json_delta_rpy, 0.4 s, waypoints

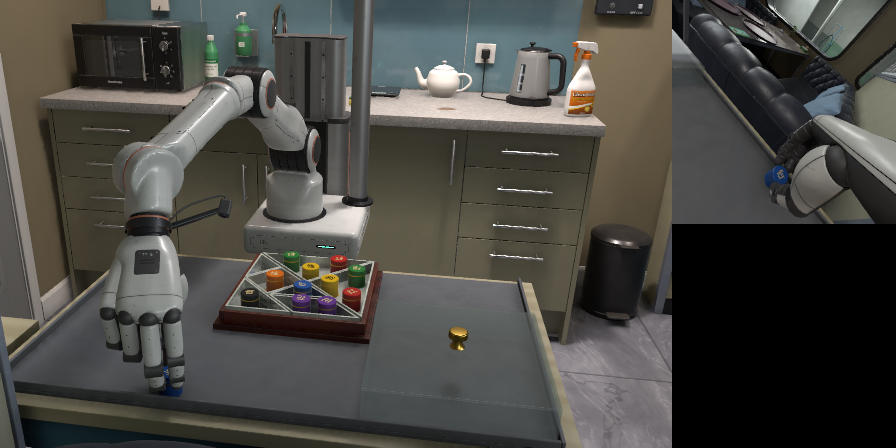R 888 -12 830, 0 0 -100, 95 31 0, 27, tips 22 41 176, 34 89 178, 9 89 178, -14 57 88, -30 57 80. Base. Camera 1637 336 1363, -93 -13 -36, -15 99 2

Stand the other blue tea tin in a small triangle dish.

{"arm": {"position": {"x": -40.9, "y": 5.3, "z": 51.6}, "rotation": {"roll": 0.0, "pitch": -0.1, "yaw": 0.0}, "grip": 0.09, "thumb": {"thumb_x": 0.0, "thumb_y": 7.0, "thumb_z": -1.0}, "index": {"index_x": -0.1, "index_y": -3.9, "index_z": -1.0}, "middle": {"middle_x": 0.1, "middle_y": -3.7, "middle_z": -1.0}, "ring": {"ring_x": -0.9, "ring_y": 1.2, "ring_z": -6.6}, "little": {"little_x": 0.2, "little_y": 1.5, "little_z": -4.4}}}
